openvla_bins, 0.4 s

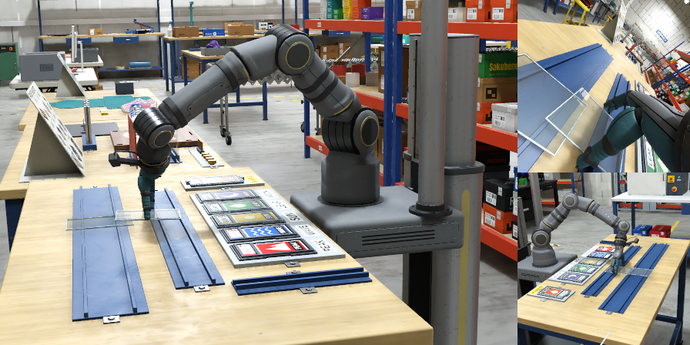R -234 79 1647, -3 98 19, -14 -19 97, 81, tips 12 -10 103, 18 89 104, 4 90 106. Base. Camera 423, -2 -98 -20

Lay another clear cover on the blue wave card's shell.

127 133 129 128 128 128 255 128 128 128 128 128 128 128 128 128 128 128 128
